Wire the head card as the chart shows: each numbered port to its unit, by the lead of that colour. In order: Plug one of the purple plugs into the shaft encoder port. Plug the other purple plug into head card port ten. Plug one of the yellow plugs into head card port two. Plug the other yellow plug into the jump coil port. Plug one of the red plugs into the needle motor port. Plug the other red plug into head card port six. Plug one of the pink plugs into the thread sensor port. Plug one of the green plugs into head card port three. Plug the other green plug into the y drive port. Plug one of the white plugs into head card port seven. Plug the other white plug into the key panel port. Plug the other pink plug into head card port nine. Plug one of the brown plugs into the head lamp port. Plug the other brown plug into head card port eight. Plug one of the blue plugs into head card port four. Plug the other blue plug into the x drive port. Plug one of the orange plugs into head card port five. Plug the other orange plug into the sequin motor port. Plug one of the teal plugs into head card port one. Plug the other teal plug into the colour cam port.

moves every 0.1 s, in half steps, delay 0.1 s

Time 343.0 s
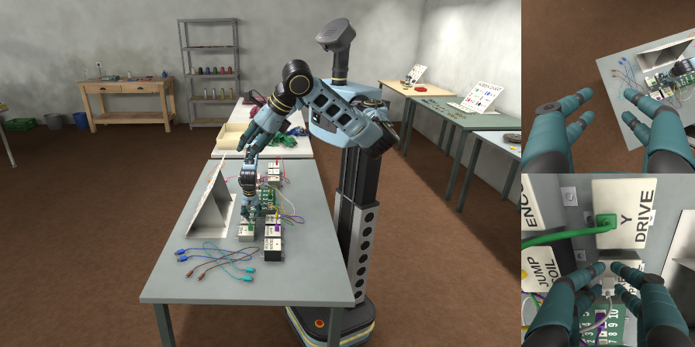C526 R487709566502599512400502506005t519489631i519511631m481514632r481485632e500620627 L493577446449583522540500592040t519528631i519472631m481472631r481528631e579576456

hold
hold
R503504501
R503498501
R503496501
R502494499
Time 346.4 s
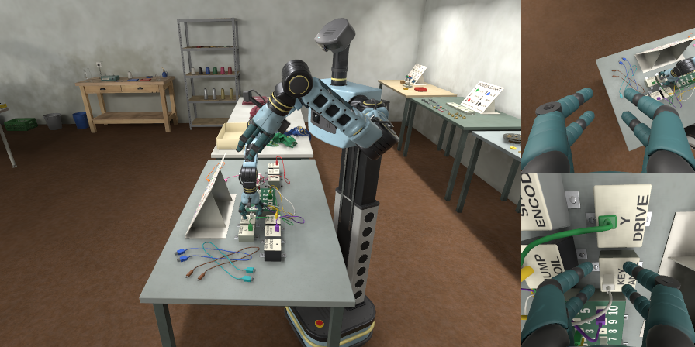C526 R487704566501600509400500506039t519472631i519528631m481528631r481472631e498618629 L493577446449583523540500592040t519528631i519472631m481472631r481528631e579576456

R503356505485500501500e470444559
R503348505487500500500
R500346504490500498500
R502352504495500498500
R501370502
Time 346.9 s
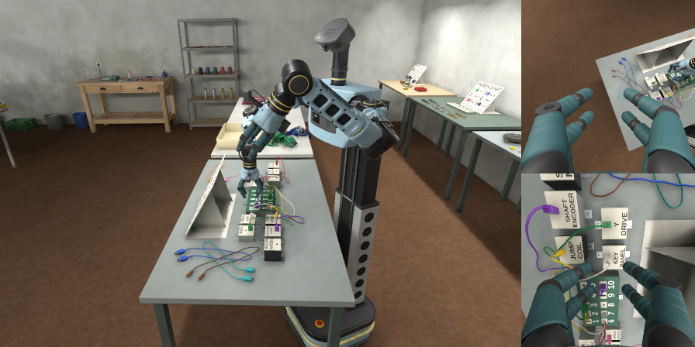C526 R487675566499600500400499506039t519472631i519528631m481528631r481472631e493608640 L493577446449583522540500592040t519528631i519472631m481472631r481528631e579576456

R501396502
R502432504
hold
hold
hold
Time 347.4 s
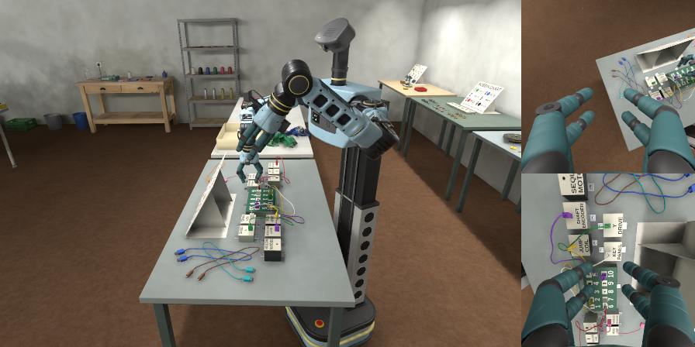C526 R487659566500600500400500506039t519472631i519528631m481528631r481472631e490601643 L493577446449583522540500592040t519528631i519472631m481472631r481528631e579576456

hold
hold
B497497503
B491490508
B483483514
B477476519
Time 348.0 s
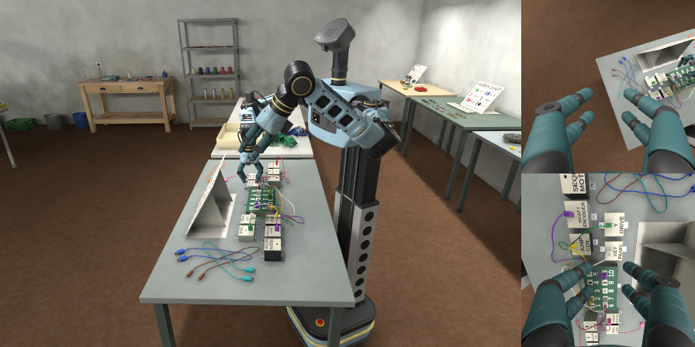C526 R488659566500600500400500505039t519472631i519528631m481528631r481472631e490601644 L495578446449583522539499592040t519528631i519472631m481472631r481528631e581576458

B471469525
B466463530
B461458534
B457454537
B454450540
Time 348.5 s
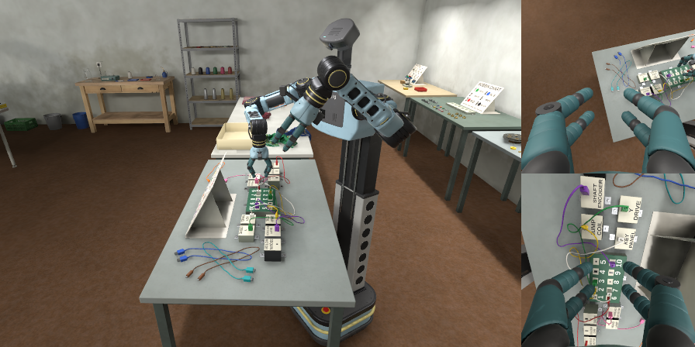C526 R499658580500600500400500495039t519472631i519528631m481528631r481472631e493601656 L519577462447583516529500596040t519528631i519472631m481472631r481528631e601576479

B453448542
B451446543
B451446543
B451447542
B454449541
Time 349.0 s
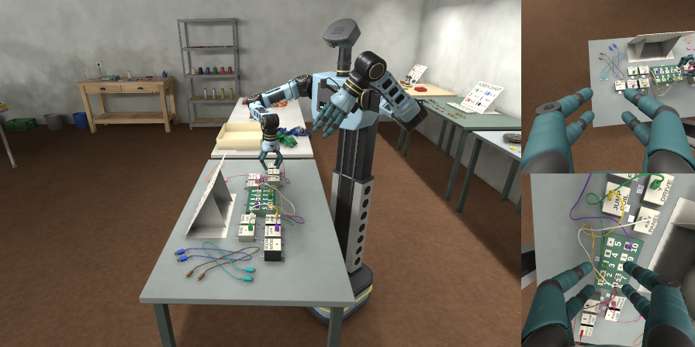C526 R512658601500600500402500479039t519472631i519528631m481528631r481472631e495601674 L550577487445583508514500599040t519528631i519472631m481472631r481528631e628576515

B456451539
B459455536
B463460532
B468466527
B474472522
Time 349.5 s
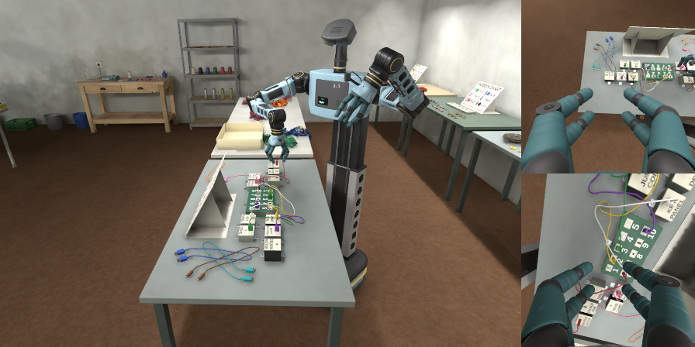C526 R521658621500600500406500467039t519472631i519528631m481528631r481472631e494601691 L572577513444583501501500600040t519528631i519472631m481472631r481528631e647576552

B480479517
B487487512
B494494506
hold
hold
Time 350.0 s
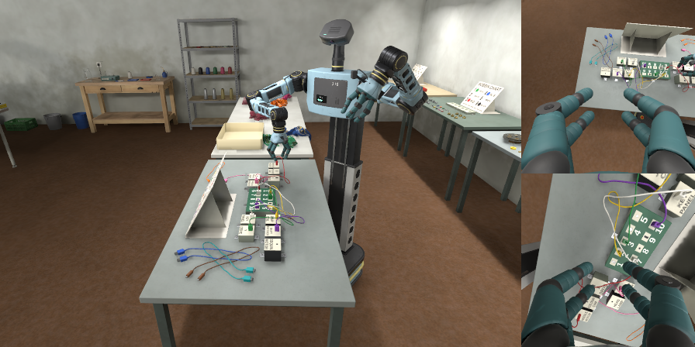C526 R523658628500600500407500463039t519472631i519528631m481528631r481472631e493601698 L579577522444583498497500600040t519528631i519472631m481472631r481528631e653576567

hold
hold
hold
hold
hold
